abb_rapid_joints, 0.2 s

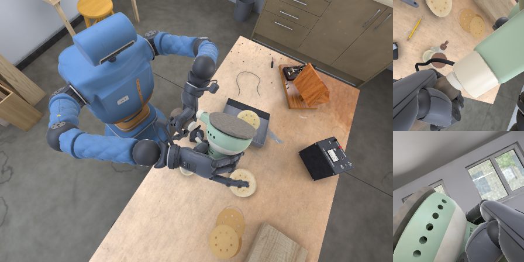R joints 139 19 -109 53 134 -14 49, 776 -39 420, 34 90 -25, 89 -22 40, 70, tips 10 -19 119, 26 75 128, 6 61 124, -21 133 108. L joints 128 12 -70 62 116 -75 134, 598 -90 338, -6 -99 -12, -39 -8 92, 0, tips 29 -68 94, 26 -69 122, 6 -30 77, -12 -32 88. Torso joints 203. Camera 795 -246 919, -22 34 -91, 73 68 7
T_ROB_R: MoveAbsJ [139.4,18.8,-108.8,53.1,134.2,-13.8,49.0], vmax, fine, tool0;
T_ROB_R: g_MoveTo 70.2;
T_ROB_R: Set_thumb [9.9,-18.7,118.8];
T_ROB_R: Set_index [26.0,75.1,128.1];
T_ROB_R: Set_middle [5.6,61.0,124.3];
T_ROB_R: Set_ring [-20.7,133.3,107.7];
T_ROB_L: MoveAbsJ [128.0,11.9,-69.8,62.1,116.2,-74.7,134.4], vmax, fine, tool0;
T_ROB_L: g_MoveTo 0.0;
T_ROB_L: Set_thumb [28.7,-68.5,93.8];
T_ROB_L: Set_index [25.6,-68.8,122.3];
T_ROB_L: Set_middle [5.6,-30.2,76.6];
T_ROB_L: Set_ring [-11.9,-32.2,87.9];
Set_torso [202.7];

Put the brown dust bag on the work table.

T_ROB_R: MoveAbsJ [139.8,19.1,-109.1,53.2,134.2,-14.8,49.4], vmax, fine, tool0;
T_ROB_R: g_MoveTo 55.3;
T_ROB_R: Set_thumb [13.2,-11.9,122.1];
T_ROB_R: Set_index [25.0,68.5,127.5];
T_ROB_R: Set_middle [5.6,49.6,118.8];
T_ROB_R: Set_ring [-20.3,133.3,107.8];
T_ROB_L: MoveAbsJ [128.4,15.6,-68.9,68.2,116.5,-75.0,137.7], vmax, fine, tool0;
T_ROB_L: Set_thumb [30.6,-80.5,80.3];
T_ROB_L: Set_index [24.2,-52.0,117.8];
T_ROB_L: Set_middle [5.6,-28.2,70.6];
T_ROB_L: Set_ring [-12.0,-30.7,85.7];
